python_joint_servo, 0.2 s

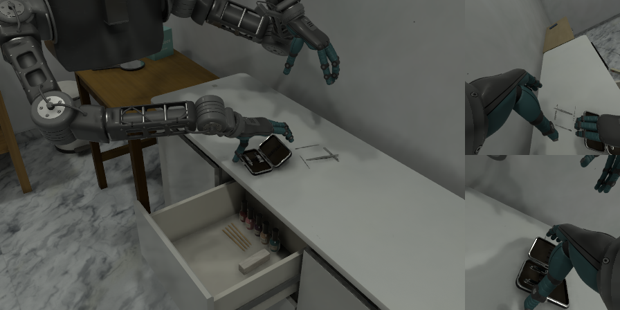R joints 63 6 -76 73 87 -43 -24, 509 210 246, -6 30 -95, 20 94 28, 96, tips 15 -30 113, 21 123 113, 4 123 114, -13 124 110. L joints 54 47 -28 114 39 -110 54, 554 312 452, 4 -1 -100, -91 -41 -3, 96, tips 15 12 123, 21 -106 124, 4 -106 125, -13 -107 122. Torso joints 250. Camera 1315 -417 906, -69 46 -56, 55 83 0
right.servo_j([1.096, 0.099, -1.319, 1.276, 1.512, -0.755, -0.418])
right.gripper.move(0.096)
right.move_thumb(0.015, -0.030, 0.113)
right.move_index(0.021, 0.123, 0.113)
right.move_middle(0.004, 0.123, 0.114)
right.move_ring(-0.013, 0.124, 0.110)
left.servo_j([0.934, 0.824, -0.484, 1.990, 0.685, -1.912, 0.939])
left.gripper.move(0.096)
left.move_thumb(0.015, 0.012, 0.123)
left.move_index(0.021, -0.106, 0.124)
left.move_middle(0.004, -0.106, 0.125)
left.move_ring(-0.013, -0.107, 0.122)
torso.move(0.250)

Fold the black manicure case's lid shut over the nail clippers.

right.servo_j([1.152, 0.025, -1.363, 1.183, 1.489, -0.846, -0.357])
right.move_thumb(0.015, -0.029, 0.113)
right.move_index(0.021, 0.121, 0.114)
right.move_ring(-0.013, 0.123, 0.111)
left.servo_j([0.933, 0.823, -0.484, 1.991, 0.685, -1.912, 0.941])
